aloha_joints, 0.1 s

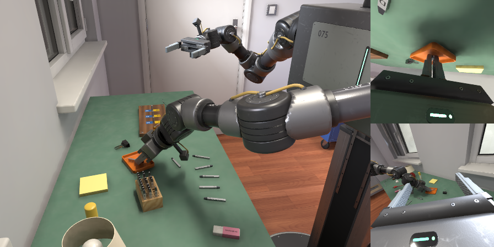R joints -20 48 60 128 -58 20 -107, 412 -446 297, 81 59 -7, 59 -81 4, 110. L joints 76 -13 -101 58 -36 -25 -72, 624 -205 20, 49 -45 -74, 67 74 0, 5. Torso joints 720. Camera 707 550 527, -27 -85 -45, -95 30 -1
[1.329, -0.226, -1.763, 1.018, -0.631, -0.435, -1.263, 0.04, -0.352, 0.842, 1.055, 2.234, -1.007, 0.349, -1.876, 1.00, 0.720]

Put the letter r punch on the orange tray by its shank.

[1.329, -0.225, -1.763, 1.018, -0.631, -0.434, -1.264, 0.18, -0.352, 0.842, 1.054, 2.234, -1.007, 0.349, -1.876, 1.00, 0.720]
